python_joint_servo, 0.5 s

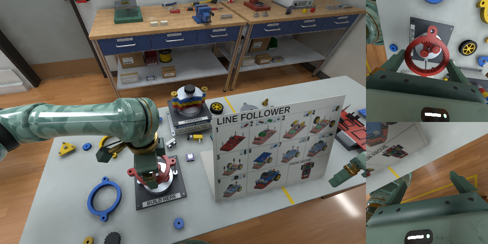R joints -6 52 26 115 164 164 111, 299 -496 115, -11 0 -99, 1 -100 0, 110. L joints 76 31 -83 128 115 -121 58, 336 90 141, 0 0 -100, 98 20 0, 103. Torso joints 335. Base. Head 0 50. Camera 146 1 567, 64 0 -77, 0 -100 0
right.servo_j([-0.112, 0.900, 0.457, 2.004, 2.865, 2.859, 1.930])
right.gripper.move(0.110)
left.servo_j([1.332, 0.542, -1.443, 2.234, 2.009, -2.115, 1.006])
left.gripper.move(0.103)
torso.move(0.335)
base.move(0.000, 0.000, 0.000)
head.move(0.002, 0.872)

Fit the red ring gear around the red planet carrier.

right.servo_j([-0.109, 0.901, 0.453, 2.002, 2.864, 2.859, 1.930])
left.servo_j([1.332, 0.542, -1.443, 2.233, 2.009, -2.114, 1.004])
left.gripper.move(0.093)
base.move(0.007, 0.005, -0.021)
head.move(-0.001, 0.875)
